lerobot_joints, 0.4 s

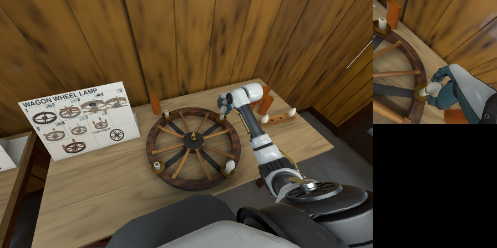R joints 18 31 92 32 -71 -3, 530 -408 917, 3 -2 -100, 100 6 2, 37, tips 15 21 124, 24 73 125, 6 73 125, -10 39 64, -22 40 57. Torso joints 407. Base. Camera 67 -31 1503, 58 -21 -78, -34 -94 0
{"j1.pos": 17.7, "j2.pos": 31.0, "j3.pos": 92.2, "j4.pos": 31.9, "j5.pos": -70.7, "j6.pos": -2.7, "grip.pos": 38, "thumb_x.pos": 14.8, "thumb_y.pos": 20.7, "thumb_z.pos": 124.3, "index_x.pos": 23.9, "index_y.pos": 72.6, "index_z.pos": 125.4, "middle_x.pos": 6.1, "middle_y.pos": 72.6, "middle_z.pos": 124.8, "ring_x.pos": -9.8, "ring_y.pos": 39.0, "ring_z.pos": 63.7, "little_x.pos": -22.0, "little_y.pos": 39.9, "little_z.pos": 57.5, "t1.pos": 406.7, "forward.pos": 0.0, "left.pos": 0.0, "turn_left.pos": 0.0}

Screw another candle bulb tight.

{"j1.pos": 31.3, "j2.pos": 35.1, "j3.pos": 73.2, "j4.pos": 62.0, "j5.pos": -84.6, "j6.pos": -56.4, "grip.pos": 38, "thumb_x.pos": 14.6, "thumb_y.pos": 20.9, "thumb_z.pos": 124.3, "index_x.pos": 23.9, "index_y.pos": 72.7, "index_z.pos": 125.3, "middle_x.pos": 6.1, "middle_y.pos": 72.7, "middle_z.pos": 124.8, "ring_x.pos": -9.8, "ring_y.pos": 40.1, "ring_z.pos": 65.1, "little_x.pos": -21.0, "little_y.pos": 38.9, "little_z.pos": 59.5, "t1.pos": 406.7, "forward.pos": 0.0, "left.pos": 0.0, "turn_left.pos": 0.0}
